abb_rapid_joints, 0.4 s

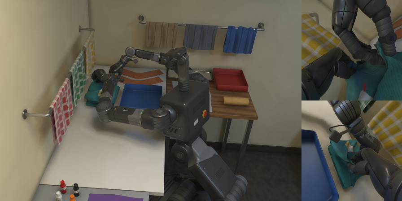R joints 102 31 -80 67 112 -66 -38, 629 -95 120, 3 9 -100, 33 94 10, 0, tips 21 50 122, 20 67 126, 4 62 124, -13 61 122, -27 63 110. L joints 90 16 -78 76 20 -43 46, 738 -26 121, 63 -6 -77, -66 48 -58, 2, tips 13 -32 124, 20 -48 125, 3 -50 127, -13 -47 122, -28 -49 109. Torso joints 183. Base. Camera -642 1386 1246, 46 -70 -55, -82 -57 4
T_ROB_R: MoveAbsJ [101.5,30.7,-79.8,66.7,112.0,-66.2,-37.6], vmax, fine, tool0;
T_ROB_R: g_MoveTo 0.2;
T_ROB_R: Set_thumb [20.7,49.5,121.8];
T_ROB_R: Set_index [19.8,67.2,125.6];
T_ROB_R: Set_middle [4.3,62.3,124.1];
T_ROB_R: Set_ring [-13.0,61.1,121.6];
T_ROB_R: Set_little [-27.1,62.9,109.7];
T_ROB_L: MoveAbsJ [89.8,16.0,-78.0,75.6,19.8,-43.3,46.1], vmax, fine, tool0;
T_ROB_L: g_MoveTo 2.1;
T_ROB_L: Set_thumb [12.7,-32.0,124.2];
T_ROB_L: Set_index [20.3,-48.2,124.9];
T_ROB_L: Set_middle [3.4,-50.1,127.0];
T_ROB_L: Set_ring [-12.7,-47.1,121.7];
T_ROB_L: Set_little [-28.0,-49.3,109.4];
Set_torso [183.0];
Set_base [0.0,0.0,0.0];

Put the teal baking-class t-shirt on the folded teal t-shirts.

T_ROB_R: MoveAbsJ [100.1,28.6,-78.8,58.7,112.3,-68.8,-44.0], vmax, fine, tool0;
T_ROB_R: g_MoveTo 0.0;
T_ROB_R: Set_thumb [18.4,66.7,112.7];
T_ROB_R: Set_index [20.2,53.0,121.6];
T_ROB_R: Set_middle [4.0,59.2,122.3];
T_ROB_R: Set_little [-27.0,63.0,109.6];
T_ROB_L: MoveAbsJ [89.4,11.2,-77.5,64.7,25.6,-35.6,43.2], vmax, fine, tool0;
T_ROB_L: g_MoveTo 0.0;
T_ROB_L: Set_thumb [17.9,-58.7,114.6];
T_ROB_L: Set_index [19.3,-33.1,118.2];
T_ROB_L: Set_middle [4.4,-40.0,121.6];
T_ROB_L: Set_ring [-12.6,-46.8,121.6];
T_ROB_L: Set_little [-27.9,-49.3,109.4];
Set_base [0.0,-0.1,0.0];
